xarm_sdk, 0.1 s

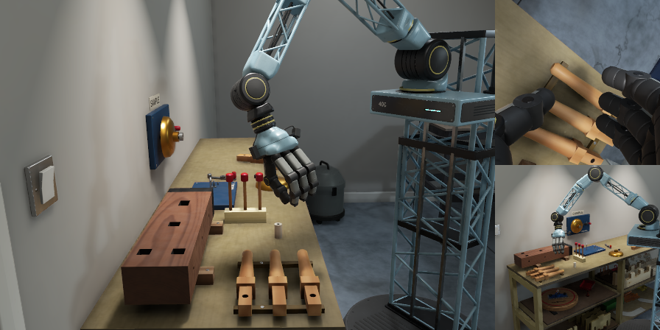R 712 169 1053, -23 34 -91, -6 93 36, 48, tips 0 -37 175, 30 34 178, 0 34 178, -30 34 178. Camera 1332 1042 1411, -47 -84 -25, -87 50 -2
arm.set_servo_cartesian([711.5, 168.6, 1052.8, 158.5, -11.5, -172.0])
arm.set_gripper_position(268)
arm.move_thumb(0.0, -37.3, 175.5)
arm.move_index(30.3, 34.0, 177.8)
arm.move_middle(0.0, 34.0, 177.8)
arm.move_ring(-30.3, 34.0, 177.8)

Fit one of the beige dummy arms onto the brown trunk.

arm.set_servo_cartesian([716.5, 191.9, 1037.2, 162.4, -2.9, -162.0])
arm.move_thumb(0.0, -37.3, 175.7)
arm.move_index(30.3, 34.4, 177.9)
arm.move_middle(0.0, 34.4, 177.9)
arm.move_ring(-30.3, 34.4, 177.9)
